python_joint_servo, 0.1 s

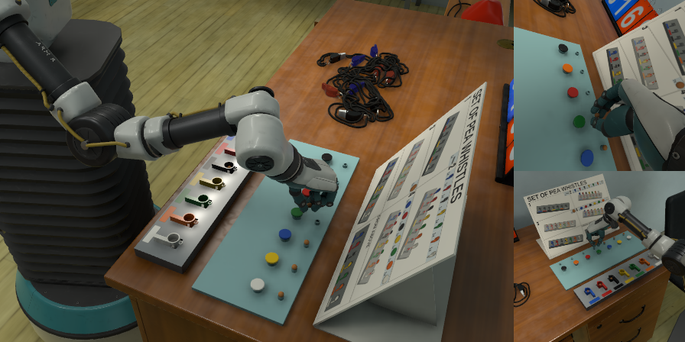R joints 42 20 75 38 -80 -32, 628 -327 53, 3 1 -100, 88 48 3, 3, tips 15 38 124, 24 56 125, 7 56 125, -10 40 63, -21 39 57. Torso joints 282. Camera 570 -971 701, -5 75 -66, 100 7 0
arm.servo_j([0.734, 0.350, 1.302, 0.667, -1.388, -0.564])
arm.gripper.move(0.003)
arm.move_thumb(0.015, 0.038, 0.124)
arm.move_index(0.024, 0.056, 0.125)
arm.move_middle(0.007, 0.056, 0.125)
arm.move_ring(-0.010, 0.040, 0.063)
arm.move_little(-0.021, 0.039, 0.057)
torso.move(0.282)

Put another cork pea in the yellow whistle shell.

arm.servo_j([0.575, 0.383, 1.581, 0.692, -1.461, -0.438])
arm.gripper.move(0.001)
arm.move_thumb(0.015, 0.040, 0.124)
arm.move_index(0.023, 0.056, 0.125)
arm.move_middle(0.007, 0.055, 0.125)
arm.move_ring(-0.010, 0.041, 0.062)
